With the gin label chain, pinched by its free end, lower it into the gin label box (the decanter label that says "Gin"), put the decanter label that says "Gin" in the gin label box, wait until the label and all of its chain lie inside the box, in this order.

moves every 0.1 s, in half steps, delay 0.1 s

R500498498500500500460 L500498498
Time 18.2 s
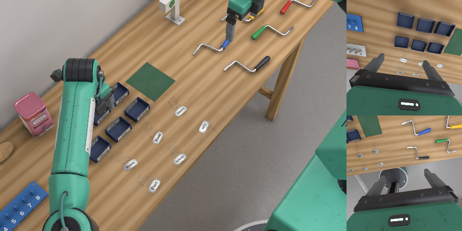C559 R549736467500600500564501577110e632721483 L447762407501600500564500577110e449721315

R502502494500500500460
R501512486500500500460e504498500
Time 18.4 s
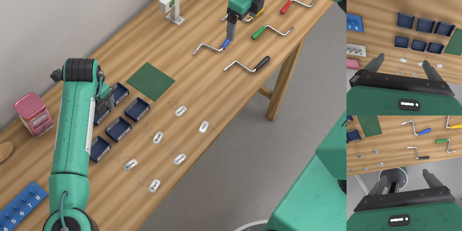C559 R549736467500600499564501577081e632721483 L447762407501600500564500577110e449721315

R501526474500500500460e510490500 L502498496e502502504
R502542462500500500460e512482497
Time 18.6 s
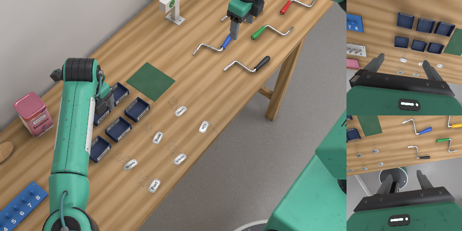C559 R549738465500600499564501577058e633720483 L447762407501600500564500577110e449721315

R502558450500500500477e512498499
R499570438e496514500
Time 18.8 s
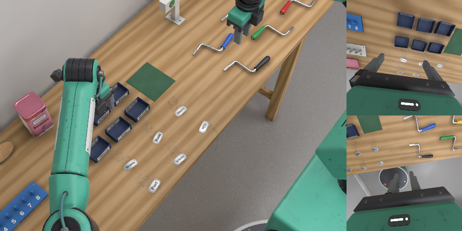C559 R549746459500600500564500577024e635719483 L447762407501600500564500577110e449721315

R497580432
R494582426
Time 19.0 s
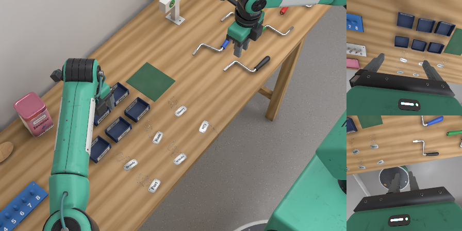C559 R549752454500600500564500577024e635720483 L447762407501600500564500577110e449721315

R494582424
R494580424
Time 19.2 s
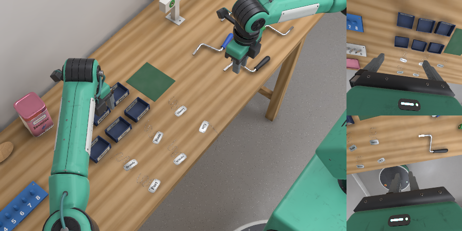C559 R548764444500600500564500577024e632725483 L447762407501600500564500577110e449721315

R494580426504500504500
R492582426508500510500
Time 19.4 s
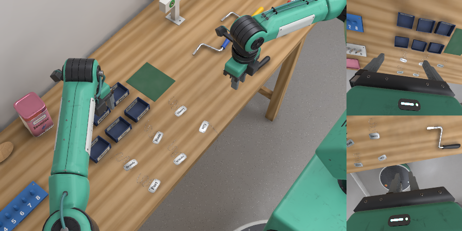C559 R547770438500600500564500577024e630727483 L447762407501600500564500577110e449721315

R491580430513500515500e460536496
R489578432517500521500
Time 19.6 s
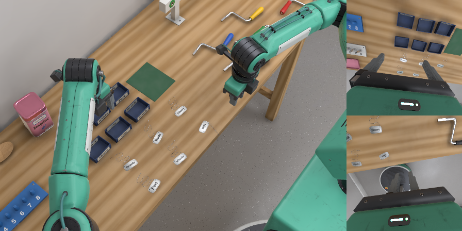C559 R546782429494600505564500577024e624733483 L447763407501600500564500577110e449721315

R487580437521500525500
R485580443521500527500
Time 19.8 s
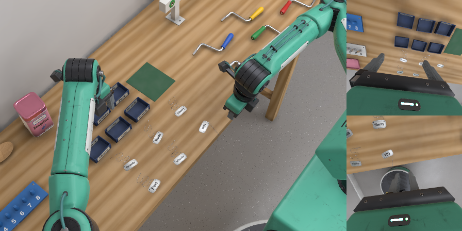C559 R545788424487599511564500577024e621736482 L447762407501600500564500577110e449721315

R484576455521500527500
R484576469523498527500
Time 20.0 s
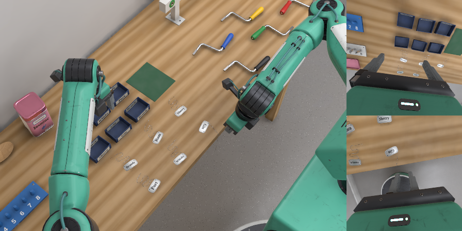C559 R544797418478596519564500577024e615743481 L447762407501600500564500577110e449721315

R485576483523500529500
R488576493523500529500
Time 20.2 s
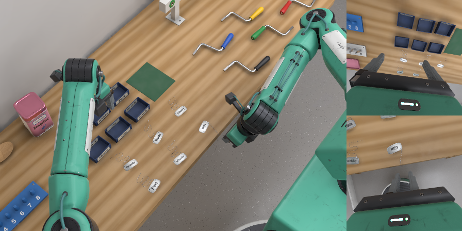C559 R541808415466590528564500577024e611754477 L447762407501600500564500577110e449721315

R492576500523500527500
R494576504525500527500
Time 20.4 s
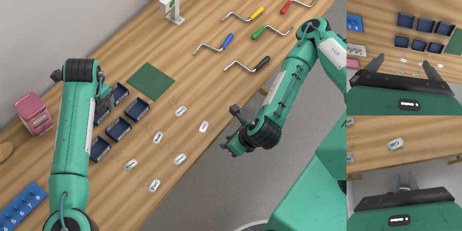C559 R540816414457583536564500577024e611762474 L447762407501600500564500577110e449721315

R496568506523500527500
R496558506521500525500
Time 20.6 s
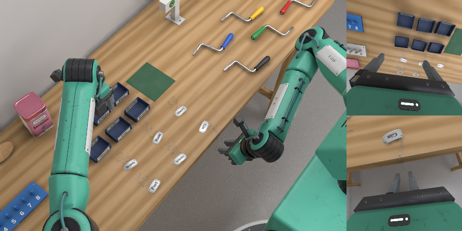C559 R540823415451577541564500577024e612765473 L447762407501600500564500577110e449721315

R498542504519500519500
R498526502513500513500
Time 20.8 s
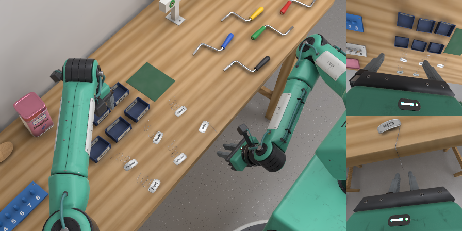C559 R539829415445569546564500577024e614771470 L447762407501600500564500577110e449721315

R500514502506500508500
hold
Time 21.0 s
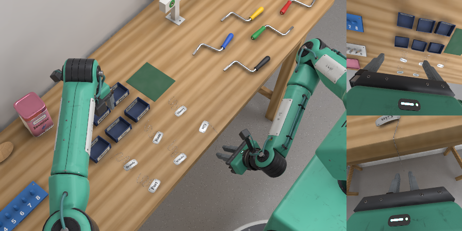C559 R539831416442565549564500577024e614773469 L447762407501600500564500577110e449721315

hold
hold
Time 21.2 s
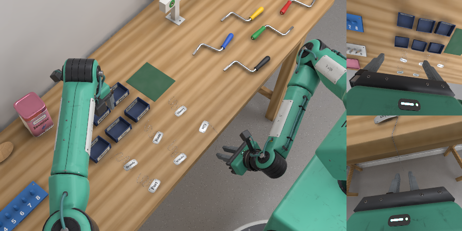C559 R539831416441564549564500577024e614774468 L447762407501600500564500577110e449721315

hold
hold
R500496498
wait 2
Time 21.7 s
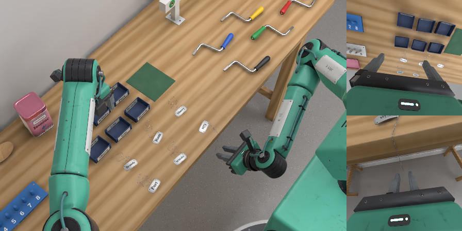C559 R539831416441564549564500577024e614774468 L447762407501600500564500577110e449721315

R502498500502500500491
R498502502e494496502
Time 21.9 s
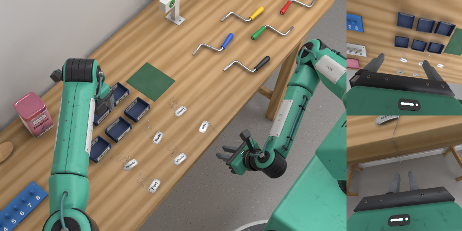C559 R539831416441564549564500577023e614774468 L447762407501600500564500577110e449721315

R492506506e492492504
R485510511
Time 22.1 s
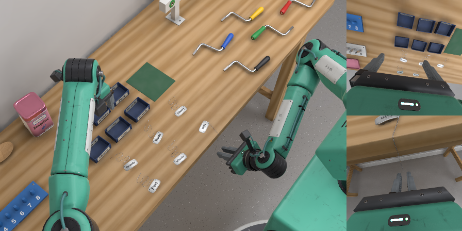C559 R539831416441564550564499577015e614774468 L447762407501600500564500577110e449721315

R481514513
R483512511
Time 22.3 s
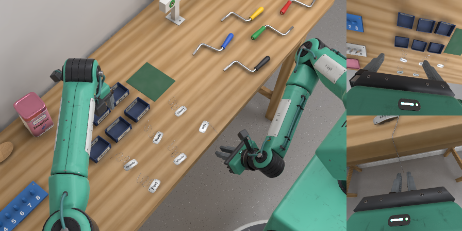C559 R537832417441564550564499577015e613773469 L447762407501600500564500577110e449721315

R488508509
hold
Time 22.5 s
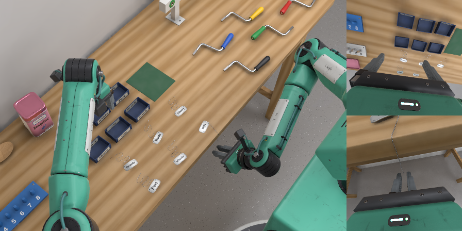C559 R535834419441564550564499577015e612773468 L447762407501600500564500577110e449721315

hold
hold
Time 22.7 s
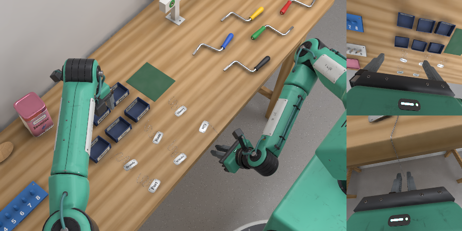C559 R534835419442564550564499577015e613773469 L447762407501600500564500577110e449721315

R500498498500500500497
R500498498500500500496
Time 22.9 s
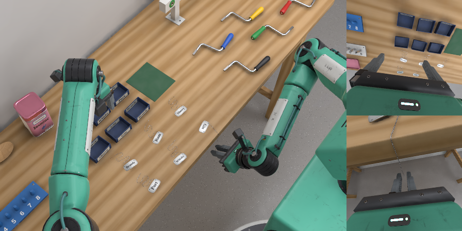C559 R534835419442564550564499577013e613773469 L447762407501600500564500577110e449721315

hold
R502500500500500500497
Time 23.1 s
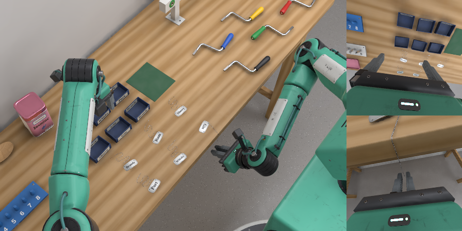C559 R534835419442564550564499577011e612773469 L447762407501600500564500577110e449721315

hold
R502498498500500500497
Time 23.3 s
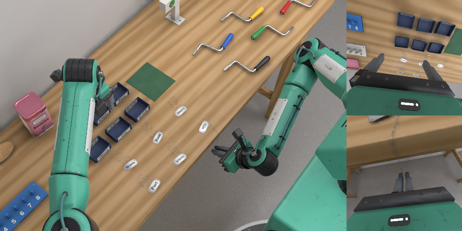C559 R534835419442564550564499577006e613773469 L447762407501600500564500577110e449721315

hold
hold
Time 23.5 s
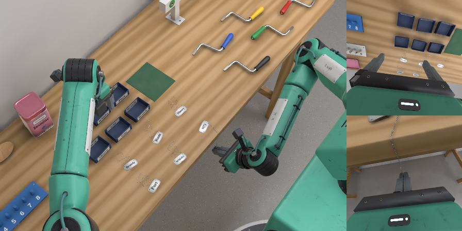C559 R534835419442564550564499577001e613773469 L447762407501600500564500577110e449721315

hold
hold
hold
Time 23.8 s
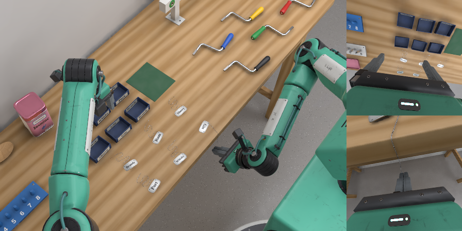C559 R534835419442564550564499577001e613773469 L447762407501600500564500577110e449721315

hold
hold
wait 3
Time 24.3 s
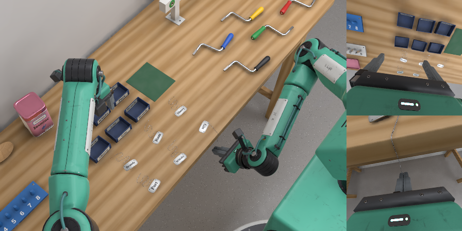C559 R534835419442564550564500577001e613773469 L447762407501600500564500577110e449721315

R506494494496500496500
R513486487492498490500
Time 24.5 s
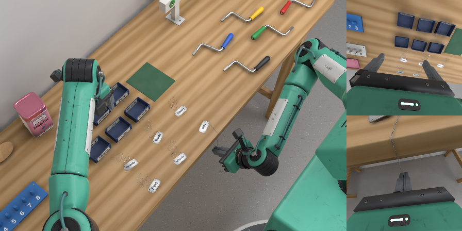C559 R535835419442565549564500577001e613773469 L447762407501600500564500577110e449721315

R521468481485500485500e499474516
R527452479481500477500
